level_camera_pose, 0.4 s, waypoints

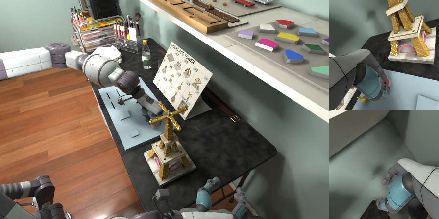R 166 544 235, 51 30 81, 85 0 -53, 45, tips 21 26 153, 30 91 154, 6 91 154. L -67 748 674, 3 100 -1, -95 3 30, 11, tips 21 -35 153, 24 -76 155, 9 -55 80. Base. Camera 1540, -1 70 72, 100 2 0
R541636309551530581585500447045t500500500i500500500m500500500 L483687419503600499405503530011t500500500i500500500m500500500 B500500500

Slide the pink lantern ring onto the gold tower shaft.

R542636309551530581585500447044i500500501 L484658417503600498404504528000t501493498i501507498
